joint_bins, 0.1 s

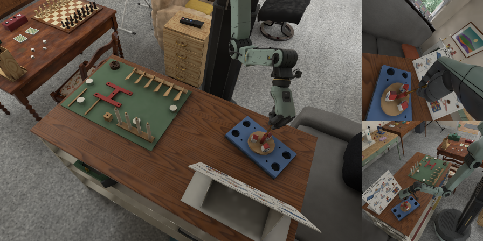R joints -38 22 106 -12 -85 -3, 592 355 1071, 19 -12 -97, 82 56 9, 0, tips 20 43 148, 22 65 150, 8 54 76, -13 52 68. Torso joints 759. Base. Camera 1226 194 1851, -53 -20 -82, -38 92 2

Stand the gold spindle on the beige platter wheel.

128 128 127 128 129 128 0 128 128 128 128 128 128 128 128 128 128 128 128 128 128 128 128
